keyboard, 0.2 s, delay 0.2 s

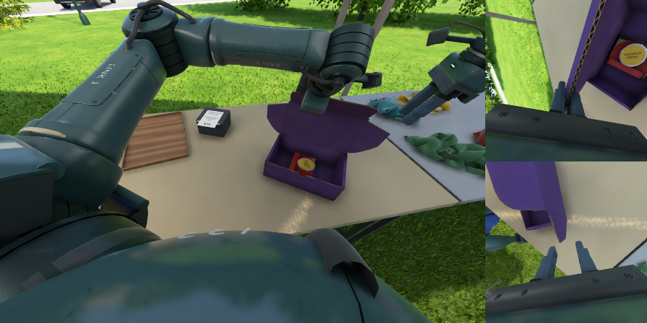R 409 223 351, -23 97 11, 43 0 90, 36. L 180 225 420, 14 71 69, -31 69 -65, 6. Base. Head 26 49. Camera 470, 0 75 66, 100 0 0

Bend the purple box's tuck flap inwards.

L> a2 f4 s3 i7 l3
